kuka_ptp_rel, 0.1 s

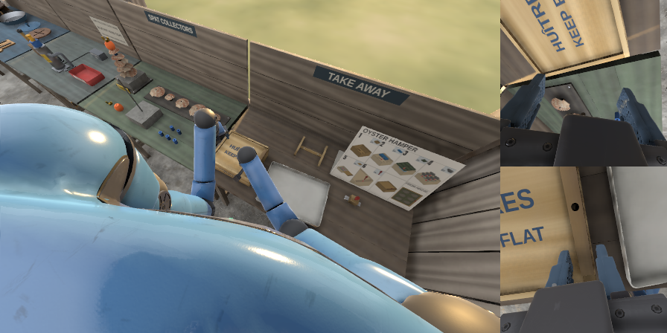R joints -50 22 78 -12 -91 56, 446 156 112, 24 -2 -97, -12 -99 -1, 32. L joints 18 6 121 -2 -110 -149, 473 350 228, 27 13 -95, -75 65 -13, 94. Torso joints 772. Base. Camera 90 24 878, 43 17 -89, 38 -93 0

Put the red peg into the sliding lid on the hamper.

R: PTP_REL {A1 0.60, A2 -0.33, A3 2.03, A4 0.45, A5 -1.36, A6 -0.25}
